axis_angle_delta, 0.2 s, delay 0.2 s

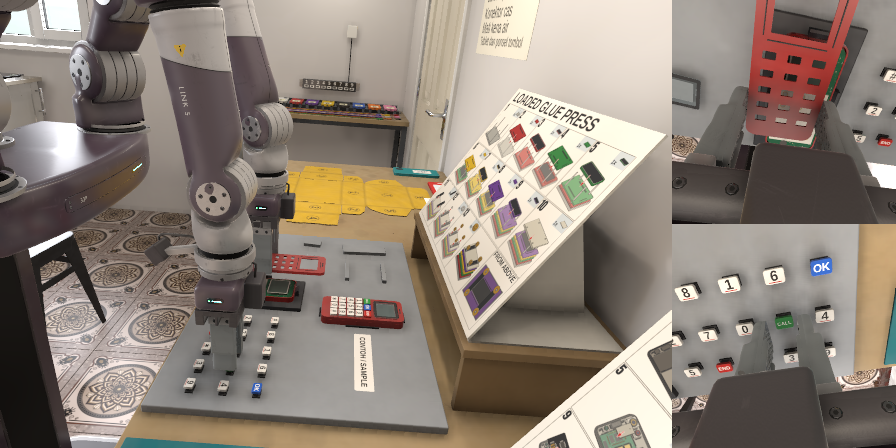R 376 -208 885, 0 0 -100, 0 -100 0, 24. L 389 5 916, 1 0 -100, 0 -100 0, 60. Base. Camera 502 -679 1274, 0 92 -39, 100 3 7

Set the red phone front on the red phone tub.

right position: 0.0 0.0 0.0
left position: -3.3 -2.0 -1.0; rotation: -0.49 0.80 0.34 0.5; gripper: 5.5
base: 0.0 0.0 0.0
